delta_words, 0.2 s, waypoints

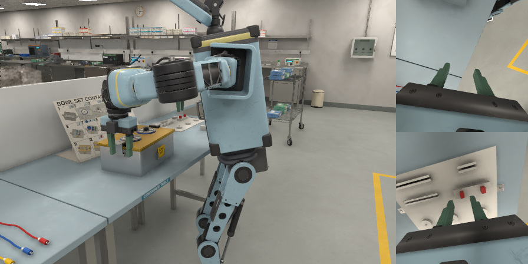R -120 425 1989, 0 100 0, 49 0 87, 38. L -256 343 924, 0 100 0, 93 0 -36, 56. Base. Camera 510, 0 28 96, 100 -1 0

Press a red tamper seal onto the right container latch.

R right 1 down 1 tipaway 0 L right 0 B500500500
